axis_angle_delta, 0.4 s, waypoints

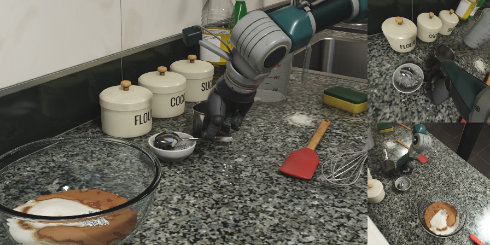R 528 -495 27, 35 13 -93, -22 -95 -21, 0, tips 17 39 106, 19 52 108, 7 44 66, -10 42 58, -21 41 53. Camera 747 263 391, -21 -90 -38, -98 22 2

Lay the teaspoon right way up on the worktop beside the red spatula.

position: -0.7 0.5 0.0; rotation: -0.02 -0.99 -0.14 15.6; thumb: 0.0 0.3 -0.2; index: 0.1 -0.2 -0.2; middle: 0.0 0.0 0.0; ring: 0.0 -0.1 0.1; little: 0.0 0.0 0.0
